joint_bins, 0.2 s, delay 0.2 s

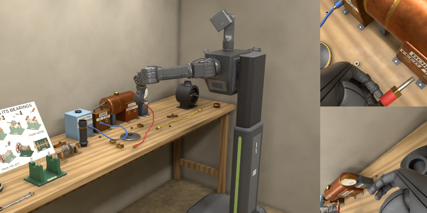R joints 54 88 -63 102 149 -46 43, 479 -300 316, -2 100 -8, 79 -3 -61, 46, tips 13 10 105, 20 68 105, 5 68 105, -8 34 55, -18 33 50. L joints 82 46 -97 93 80 -67 135, 562 175 146, 10 -68 -73, -15 -74 66, 5, tips 12 -28 105, 20 -47 105, 4 -44 106, -9 -36 47, -18 -35 43. Torso joints 755. Base. Camera -999 2053 838, 58 -77 -28, -80 -60 1

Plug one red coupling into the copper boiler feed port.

128 128 128 128 128 128 128 146 128 128 128 128 128 128 128 128 128 128 128 128 128 128 128 118 121 129 113 126 134 122 0 128 128 128 128 128 128 128 128 128 128 128 128 128 128 128 128 128 128 128
